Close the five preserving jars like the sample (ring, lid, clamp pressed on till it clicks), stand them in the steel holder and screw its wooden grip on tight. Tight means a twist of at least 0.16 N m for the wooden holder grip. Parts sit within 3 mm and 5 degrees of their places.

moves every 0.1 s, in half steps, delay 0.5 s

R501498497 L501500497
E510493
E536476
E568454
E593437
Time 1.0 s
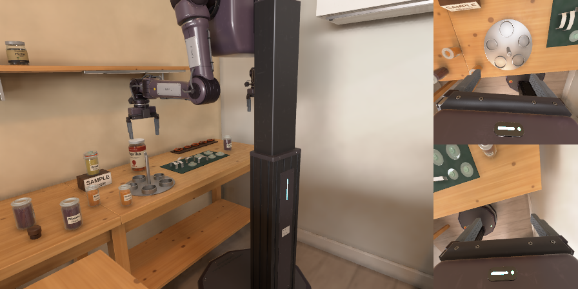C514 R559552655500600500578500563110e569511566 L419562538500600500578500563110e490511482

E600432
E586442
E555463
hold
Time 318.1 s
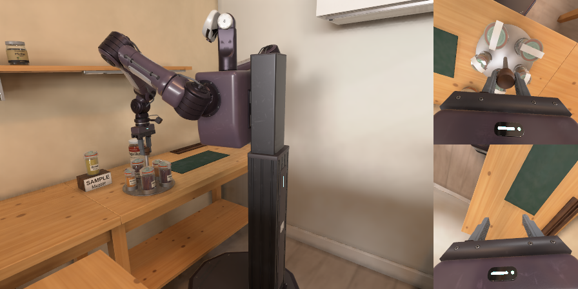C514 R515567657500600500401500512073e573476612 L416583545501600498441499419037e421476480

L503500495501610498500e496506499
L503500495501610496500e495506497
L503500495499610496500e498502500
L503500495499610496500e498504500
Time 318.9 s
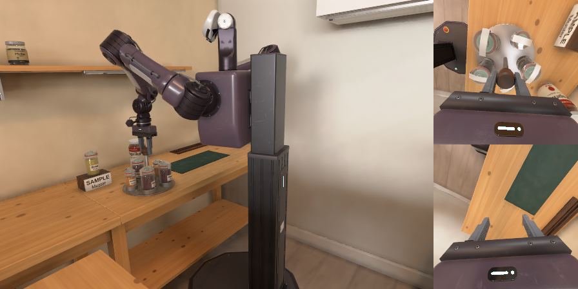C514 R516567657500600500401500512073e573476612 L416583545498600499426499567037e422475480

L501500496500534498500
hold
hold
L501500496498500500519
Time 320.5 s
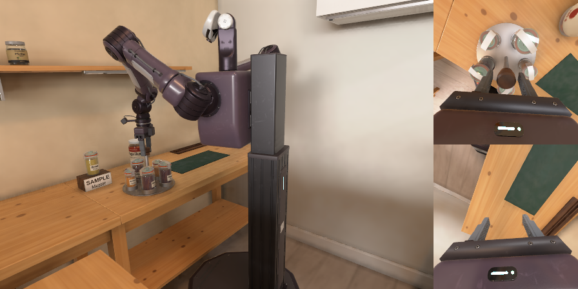C514 R516567657500600500401500512073e573476612 L417583545499600500511500599056e424472481

L500498498500390500500
L500500498500390502500e485522499
L500500498500390502500
L501498498500390502500
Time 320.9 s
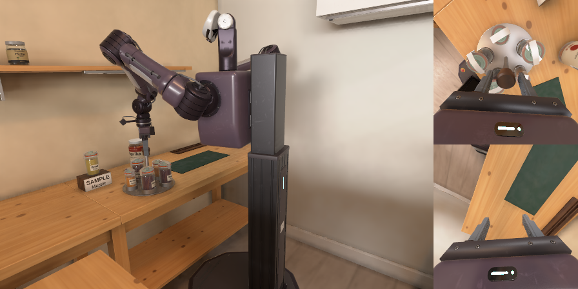C514 R516567657500600500401500512073e573476612 L416583545499600499455500589056e420477479

L501498498500392500500
L500500498500390500500
L500500498499390502500e490522502
L501498498499390502500
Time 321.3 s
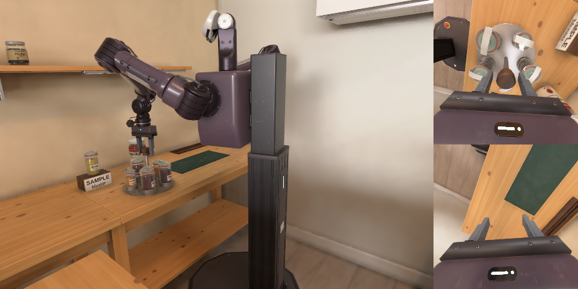C514 R515567657500600500401500512073e573476613 L416583545499600499403500526056e417482478

L501498498500390502500e496510501
L501500496500390500500e500500500
L501498496500390500500
L501498498500390500500e500500502
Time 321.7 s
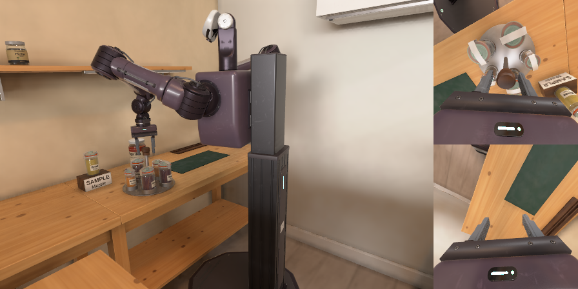C514 R515567657500600500401500512073e573476613 L416584545500600499416500446056e414488476

L501500498500390500500
L501498498499390502500e499504502
L501500496498390500500e500500502
L501498498500390500500e500502500
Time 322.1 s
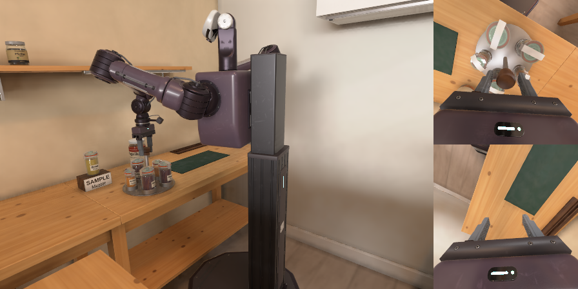C514 R516567657500600500401500512073e573476612 L416583545501600499484499401056e413490475

L501498498500390502500e500500500
L501500498500390502500
L500500498500390500500e501498504
L499500496500390500500
